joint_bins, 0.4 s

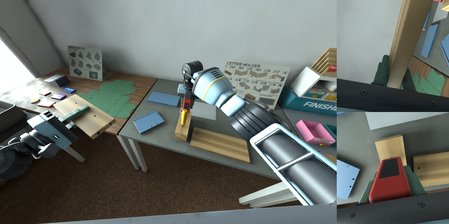R joints 98 6 -53 44 -127 101 -133, 660 -136 920, 0 -1 -100, -30 -95 0, 42. L joints 9 81 -2 136 -44 -13 27, 477 264 1071, 82 -57 0, 0 -1 -100, 16. Torso joints 432. Base. Head -3 45. Camera 182 -4 1345, 71 -4 -70, -5 -100 0

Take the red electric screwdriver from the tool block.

135 130 129 134 132 137 131 74 125 128 131 128 127 128 128 0 128 128 128 128 128 128
